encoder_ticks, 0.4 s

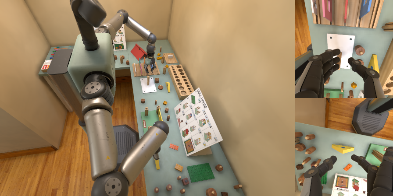R joints 98 86 -117 137 -76 -13 33, 300 -372 188, -1 1 -100, -26 97 1, 37, tips 0 -28 145, 23 102 130, 0 27 147, -23 103 129. L joints 99 71 -123 111 -66 -5 -52, 416 403 155, -2 -1 -100, 100 0 -2, 20, tips 0 19 145, 23 -18 147, 0 -18 147, -23 -18 147. Torso joints 843. Base. Camera 209 -639 1035, 11 62 -78, 99 -16 2
3160,3030,713,3603,1185,1897,2428,37,0,-28,145,23,102,130,0,27,147,-23,103,129,3174,2856,648,3315,1295,1992,1461,20,0,19,145,23,-18,147,0,-18,147,-23,-18,147,843,0,0,2048

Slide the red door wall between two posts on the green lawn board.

3161,3029,714,3602,1184,1898,2428,37,0,-28,145,23,103,129,0,27,147,-23,103,129,3166,2948,666,3188,1292,2024,1249,20,0,19,145,23,-18,147,0,-19,147,-23,-18,147,842,0,0,2048
